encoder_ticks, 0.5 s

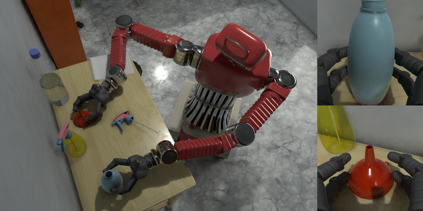R joints 127 106 -100 128 -157 45 -19, 598 -567 763, 91 -31 -27, -33 -94 -1, 58, tips 18 -38 146, 18 36 147, -18 46 147, -18 -45 147. L joints 112 -18 -75 42 -142 24 -53, 824 -315 798, 70 -68 -21, -70 -72 1, 57, tips 19 37 146, 18 -36 146, -18 -40 146, -18 41 146. Torso joints 75. Camera 982 -126 1750, -49 -12 -87, -34 94 6
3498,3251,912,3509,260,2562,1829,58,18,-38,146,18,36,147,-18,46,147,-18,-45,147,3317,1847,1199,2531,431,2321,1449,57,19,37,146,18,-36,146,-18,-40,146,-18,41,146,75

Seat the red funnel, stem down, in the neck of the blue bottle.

3498,3249,910,3508,258,2562,1832,37,18,-29,146,18,24,147,-18,47,147,-18,-45,147,3315,1846,1197,2527,426,2317,1449,43,18,3,136,23,14,125,-13,12,125,-13,-11,125,74
